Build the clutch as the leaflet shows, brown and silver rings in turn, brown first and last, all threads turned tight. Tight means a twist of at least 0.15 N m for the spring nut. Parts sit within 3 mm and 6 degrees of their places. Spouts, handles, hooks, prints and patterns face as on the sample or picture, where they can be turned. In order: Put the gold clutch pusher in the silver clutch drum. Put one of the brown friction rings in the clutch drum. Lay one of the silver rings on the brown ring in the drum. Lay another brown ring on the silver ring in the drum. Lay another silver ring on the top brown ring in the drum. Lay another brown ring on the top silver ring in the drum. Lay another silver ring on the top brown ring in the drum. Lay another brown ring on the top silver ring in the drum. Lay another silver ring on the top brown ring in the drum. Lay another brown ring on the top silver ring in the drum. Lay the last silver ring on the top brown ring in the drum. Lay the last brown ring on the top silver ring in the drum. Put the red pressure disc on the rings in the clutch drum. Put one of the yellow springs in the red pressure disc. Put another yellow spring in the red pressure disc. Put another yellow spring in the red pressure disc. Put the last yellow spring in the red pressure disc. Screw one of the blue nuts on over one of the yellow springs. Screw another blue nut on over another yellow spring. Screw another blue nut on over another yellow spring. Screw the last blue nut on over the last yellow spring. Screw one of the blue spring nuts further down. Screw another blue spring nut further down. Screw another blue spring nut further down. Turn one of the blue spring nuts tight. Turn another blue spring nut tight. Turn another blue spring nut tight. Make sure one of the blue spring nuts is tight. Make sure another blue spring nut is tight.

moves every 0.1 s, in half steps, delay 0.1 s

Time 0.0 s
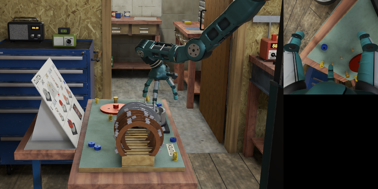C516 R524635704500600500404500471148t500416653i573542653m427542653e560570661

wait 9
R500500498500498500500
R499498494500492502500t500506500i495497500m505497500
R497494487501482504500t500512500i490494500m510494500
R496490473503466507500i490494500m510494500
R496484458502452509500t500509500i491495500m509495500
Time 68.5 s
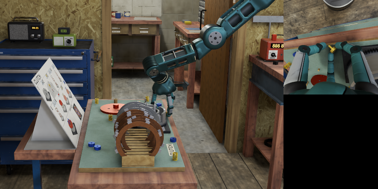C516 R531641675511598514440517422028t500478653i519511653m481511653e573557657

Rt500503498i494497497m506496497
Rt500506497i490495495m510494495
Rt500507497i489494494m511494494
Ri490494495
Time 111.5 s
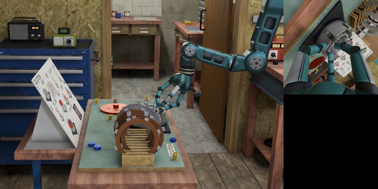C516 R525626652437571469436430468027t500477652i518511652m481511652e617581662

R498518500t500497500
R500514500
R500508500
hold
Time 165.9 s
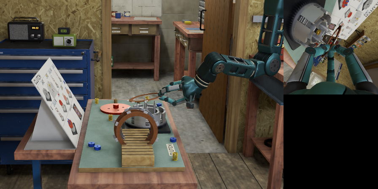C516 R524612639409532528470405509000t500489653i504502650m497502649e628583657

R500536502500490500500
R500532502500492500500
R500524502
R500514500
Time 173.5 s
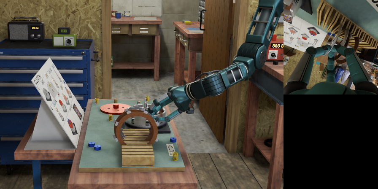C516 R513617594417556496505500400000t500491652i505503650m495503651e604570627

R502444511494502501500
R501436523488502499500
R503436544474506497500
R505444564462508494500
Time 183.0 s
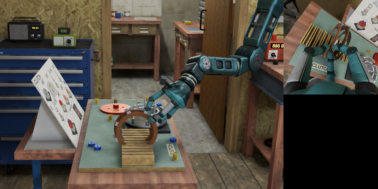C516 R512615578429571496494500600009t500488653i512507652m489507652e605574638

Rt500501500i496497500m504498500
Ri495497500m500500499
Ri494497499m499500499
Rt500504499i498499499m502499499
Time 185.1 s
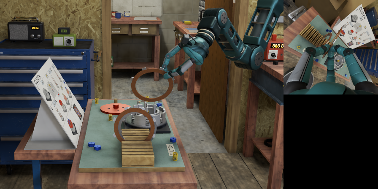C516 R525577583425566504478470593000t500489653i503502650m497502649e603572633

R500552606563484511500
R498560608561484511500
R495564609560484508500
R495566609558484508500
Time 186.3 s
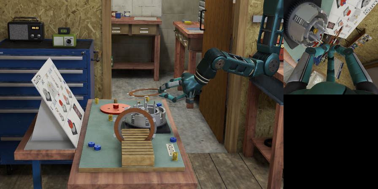C516 R524608638410532531470405511000t500489653i503502650m497502649e626583656

R500500500
hold
hold
R500502500498496498500
R500506502495494493500
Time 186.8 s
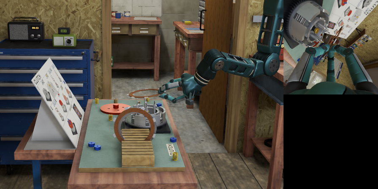C516 R524609639410532531470405510000t500489653i503502650m497502649e626583656

R499514504494490491500
R497522504494488489500
R499534504496490491500
R500540502497494493500
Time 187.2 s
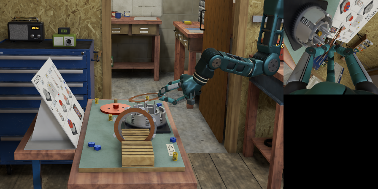C516 R523613639411539523462408512000t500489653i503502650m497502649e627583657

R502542500
R500536500
R500528500
R498518500
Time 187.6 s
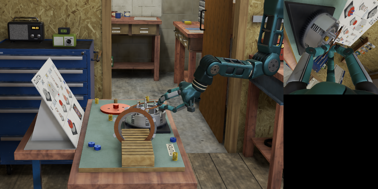C516 R523621639411541521460409511000t500489653i503502650m497502649e627583657

R498510500
R500506500
hold
Rt500526483i475486477m524486479
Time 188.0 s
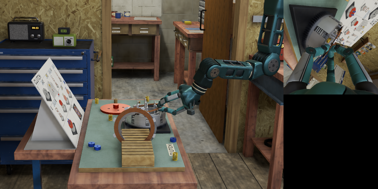C516 R523623639411541521460409512000t500489653i503502650m497502649e627583657

R498496502t500509495i490495494m509495494
R496492501498500500500t500499500i501500500m499500500
R498492502497500493500t500499500
R500494498497502487500t500501500
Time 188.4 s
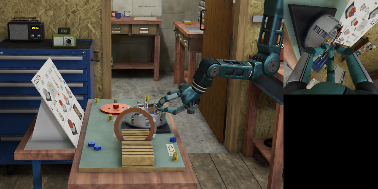C516 R523622639412542521460409512000t500487654i504502651m496502649e627583657

R507496495495504483500t500501499i500500499m500500499
R511496494496504481500t500499499i500500499m499500499
R515496495496504479500t500493499i508504500m492504501
R515498495496504479500t500498498i503502500m496502501
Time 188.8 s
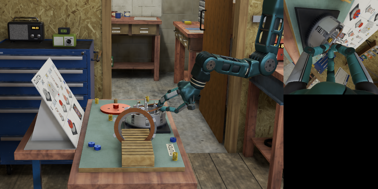C516 R525622639418553521449415516004t500485653i507504651m493504650e624582656

R511502496494504478500t500495499i508505501m492505502
R505510497494504478500t500499500i504503501
R498516500496504479500t500493500i509505501m491505501
R494520501496504481500t500498500i504502501m495503501
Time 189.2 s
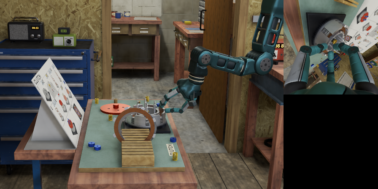C516 R527623638428566521437425520018t500481652i515508652m486508652e619581654

R494520501497502485500t500493500i508504500m492504501
R495522503498502489500t500494500i507504500m493504501
R498520502
R500518500
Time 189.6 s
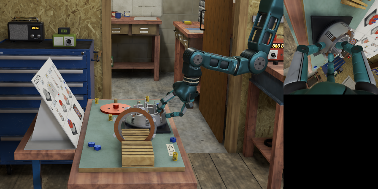C516 R526628638435573522431432523035t500473652i522513652m478513653e613580653

R500512500
R500510500
hold
hold
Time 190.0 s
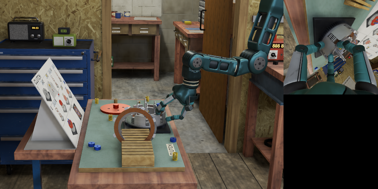C516 R526630638435573522431432523040t500472652i525514652m476514653e613580653

hold
R502492500500500502500
R505484497503498507500
R511468488512492513500
R516456475521482517500t500502500i498499500m503498500
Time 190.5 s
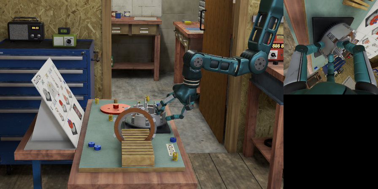C516 R526629638434572522432430522040t500472652i525514652m476514653e614580653

R517450457534468515500t500508500i493496500m508495500
R518454443545458511500t500505500i497498500m503498499
R510462431552448507500t500509497i489493496m512493495
R503472425557444502500t500501500i498499500m503499500
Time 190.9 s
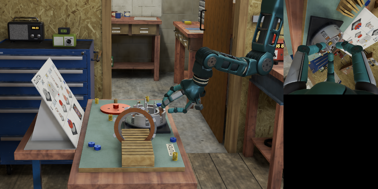C516 R529619630422559521438422492029t500477652i521512652m481511653e618581651

R500480422560442498500t500504501i497498501m503498501
R500482422560442496500t500501502i499500502m500500502
R498482422562442497500t500503501i497499501
R496484423562444497500t500512495i484491492m516491492
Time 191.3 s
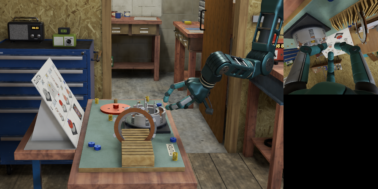C516 R530614614416553510453437438021t500481653i517510653m484509652e616579643

R489488424560446496500t500502500i499499500m501500500
R485492425559448494500
R476500432554452495500
R469508442546460497500
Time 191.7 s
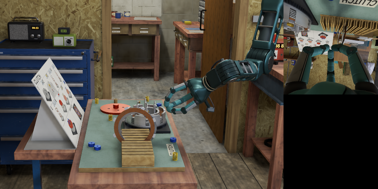C516 R528611598415553500483474405010t500486652i511507651m489506651e613576633

R470512459533472499500t500499500
R477510475521484498500
R486506489508492500500
hold
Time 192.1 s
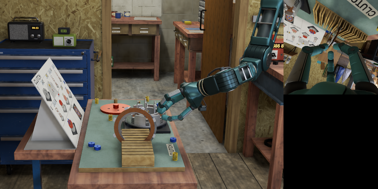C516 R522613588417556496504499400016t500483653i514508653m486508652e609571626

hold
hold
R498502502
R496504501
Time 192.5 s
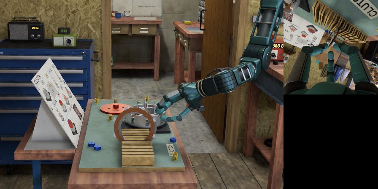C516 R521613588417555496505500400017t500483653i514508653m486508652e609571626

R491506502
R487510501
R481512502
R479514502
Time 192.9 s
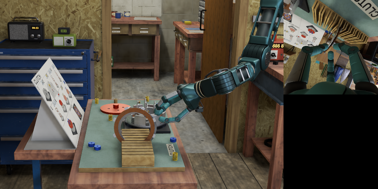C516 R520615588417555496505500400017t500483653i515508653m486508652e608571625

R480514500
R482512498t500503500i497499500m502499500
R486508499t500505500i496497500m504498500
R492504500t500505500
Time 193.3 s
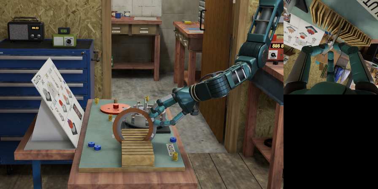C516 R516618588417555496505500400016t500484653i514508653m486508652e604568623

Rt500505500i495497500m504498500
Rt500505500i500500499m501500500
Rt500505500
Rt500506497i490494495m509495495
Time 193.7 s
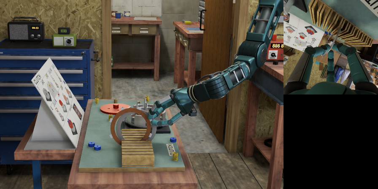C516 R515618588417555496505500400008t500489653i511506653m489507653e603568623

Rt500517489i476486484m524486483
Rt500522484i471483478m530483476
Rt500523484i474485480m529484477
R500500502t500526482i472484477m530483475
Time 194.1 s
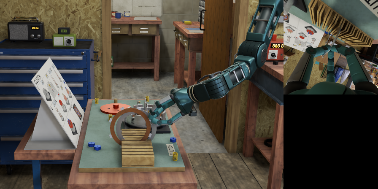C516 R515618588417555495505500400001t500491652i507504651m492505651e603568623

Rt500528479i470483472m533481470
Rt500529478i468482470m534480468
hold
R499494504
